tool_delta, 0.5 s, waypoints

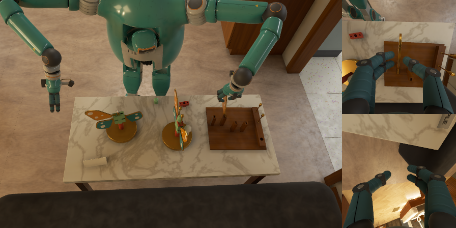R -459 1040 627, -15 91 -40, 34 -33 -88, 35, tips 0 -26 145, 12 26 147, -12 25 147. L 324 1031 692, -1 98 22, 100 0 2, 17, tips 0 17 145, 12 -18 146, -12 -17 146. Base. Camera 1193, 5 86 50, 100 -6 0

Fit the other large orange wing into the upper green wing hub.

R500500500500500500501t500500500i500500500m500500500 L495499518500500500491t500495501i500506501m500505501 B500500500
